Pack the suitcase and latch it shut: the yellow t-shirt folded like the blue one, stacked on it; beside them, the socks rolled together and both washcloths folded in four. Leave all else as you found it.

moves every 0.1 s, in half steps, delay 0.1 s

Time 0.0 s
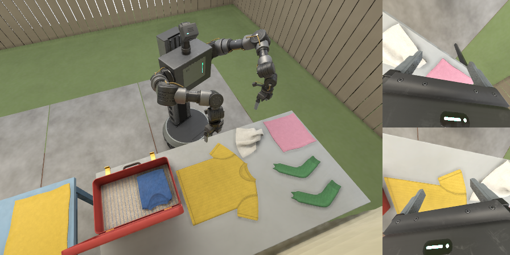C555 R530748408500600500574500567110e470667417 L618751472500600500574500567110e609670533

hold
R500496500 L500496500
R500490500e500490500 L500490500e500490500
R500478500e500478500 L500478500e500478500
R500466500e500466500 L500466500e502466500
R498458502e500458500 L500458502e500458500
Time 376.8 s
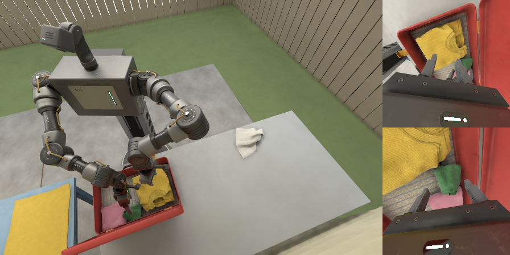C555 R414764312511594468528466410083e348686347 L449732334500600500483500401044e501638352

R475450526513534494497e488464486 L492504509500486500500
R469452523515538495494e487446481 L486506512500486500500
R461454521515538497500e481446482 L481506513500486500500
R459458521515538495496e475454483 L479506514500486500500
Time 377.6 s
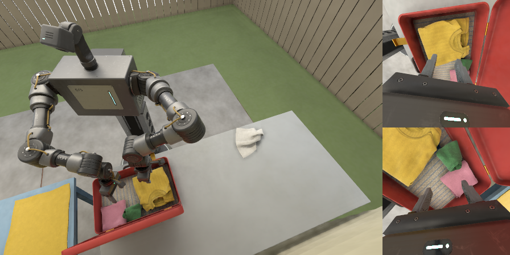C555 R400747321506598480480482404071e337670341 L443734338500600500502500400044e497639349

R463488515509538496500e469480492 L484504509500490500500
R463490513507538497500e473476493 L486504510500490500500
R463490513504538499500e472472495 L484504507500492500500
R463494513504538499496e474472495 L486504508500492500500
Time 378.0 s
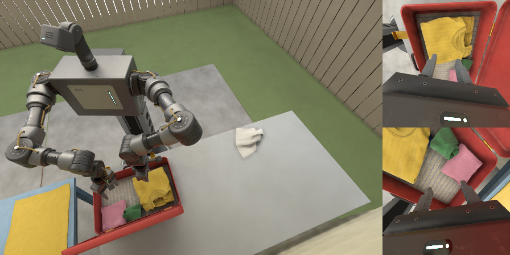C555 R394744323504599484457488410067e332666340 L440735340500600500508500400044e495640347

R463492511505538497500e477470494 L486502510500492500500
R463492511504538499500e474472497 L486504510500490500500
R461492511504538499500e474470497 L484504507500490500500
R461494511504538499497e472470497 L484504507500492500500
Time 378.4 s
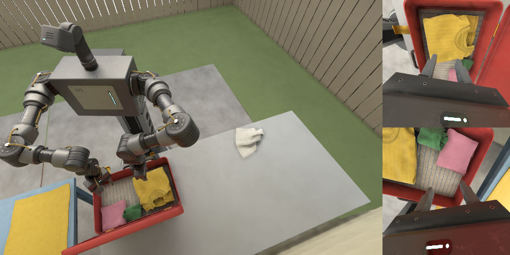C555 R386743326502599486435490425063e327661339 L437736341500600500514500401044e492640346

R461494511503538496500e470466498 L484502507500492500500
R463494511503538496500e471470501 L484504509500492500500
R461494511504538499500e473470501 L486504508500492500500e485500493
R461494511504538499496e473472501 L486506508500492500500e485500493
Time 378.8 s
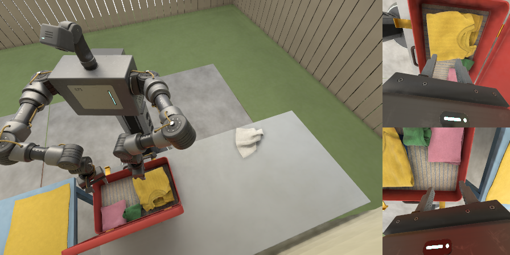C555 R378742328500599488417493445060e321654338 L434736343500600500520500402044e489641344

R462490507504538499500e469464502 L485502505500490500500
R459498511505538497500e469472504 L484506509500490500500
R458496508505538497500e471470505 L484502507500492500500
R460496509504538499497e469470504 L485502505500492500500
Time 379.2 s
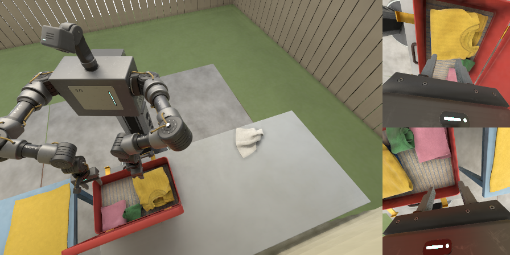C555 R370741330499600491405496469056e316649339 L431737344500600500527500404044e485641343

R460496507504538499500e467482504 L485504505500492500500
R460498507504538499500 L487504506500490500500
R460496505502538498500 L487502506500490500500
R458498504503538496496 L485502505500492500500
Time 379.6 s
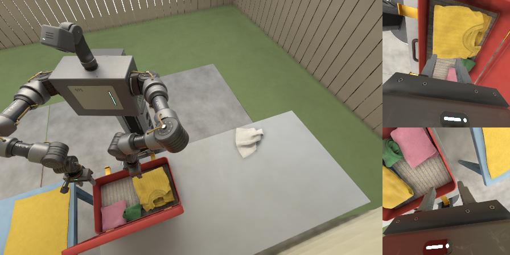C555 R361740332498600495400498499053e307645340 L428738345500600500533500406044e481642341

R458496504503538496500 L485502505500492500500
R458498504505538497500 L485502503500492500500
R458498504504538499500e462490509 L485504503500490500500
R459500502504538499497e470480511 L487504504500490502500
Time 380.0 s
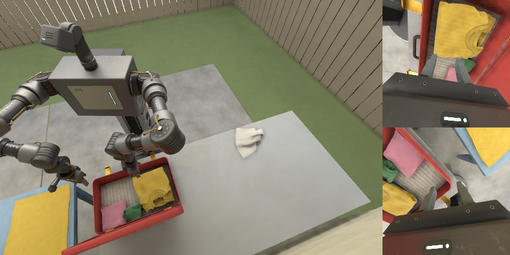C555 R354739332499600497403500522049e300646341 L425739346500600500538500408044e479642340

R463498501504534499500e470482511 L489502504500492502500
R467500502502530498500e466494510 L491500502500494500500
R475498501502522498500 L491500502500496500500
R480500500502516498500 L492502500500496500500
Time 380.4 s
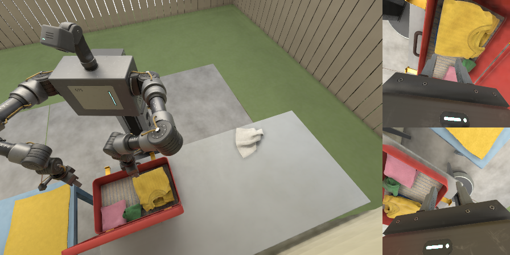C555 R347739333500600499411500545046e293643343 L423739347500600500544500410044e477643339

hold
R498500500500504500500 L500500500
hold
hold
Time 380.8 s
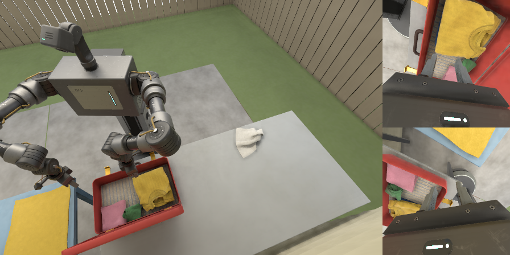C555 R344739333501600500415500552046e290643344 L422739347500600500545500411044e476643339

hold
B500500502
B500500506
B500500512
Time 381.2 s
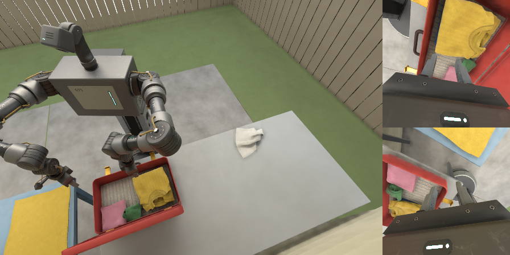C555 R344739333500600500415500552046e290643344 L422739347500600500545500411044e476643339

B500500518
B500500525
L502500500 B500500531
B500500537
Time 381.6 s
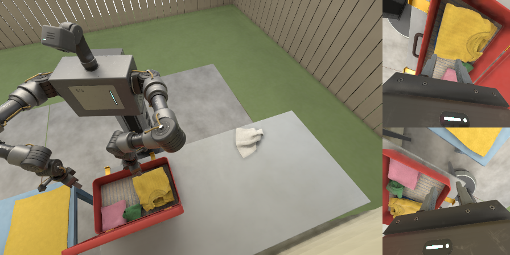C555 R350739331500600500412500548046e295643339 L427739349500600500549500413044e481643343

B500500543
R502500500 L502500502 B500500549
B500500554
R502500500500498500500 B500500558
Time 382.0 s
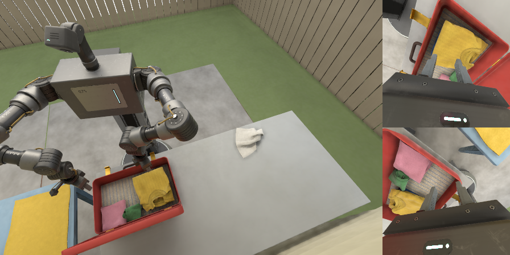C555 R367739327500600500406500535046e314643326 L441739356500600500561500421044e497643360

B500500563
B500500567
B500500572
R502498502 L502500500 B500500576
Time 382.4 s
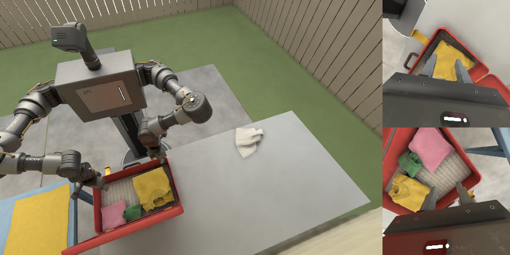C555 R386739326501600500402500519046e332644318 L455739366500600500573500432044e508643377

B500500579
L502500502 B500500581
B500500583
R500500500 B500500585
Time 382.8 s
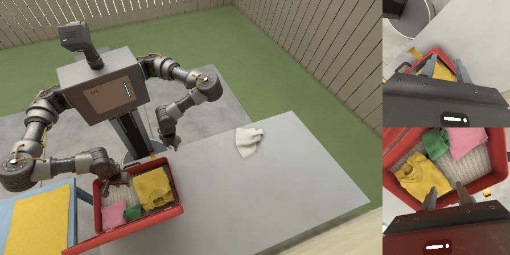C555 R414739330500600500400500496046e363643309 L472739385500600500587500450044e521643407

B500500587
B500500589
B500500589
B500500590
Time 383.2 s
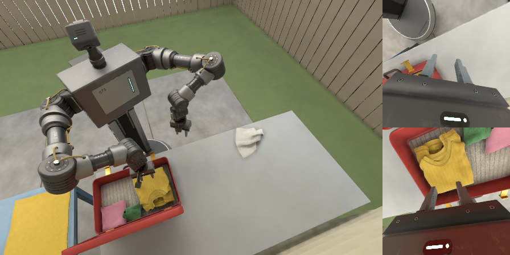C555 R447739343500600501405500468046e408644310 L486739412500600500597500477044e527643452

B500500588
B500500588
B500500587
B500500585
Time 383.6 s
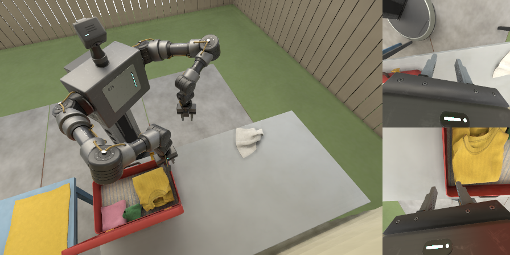C555 R472739362500600501417500445046e442644320 L492739439500600500600500502044e521643488

B500500582
B500500580
B500500577
B500500573
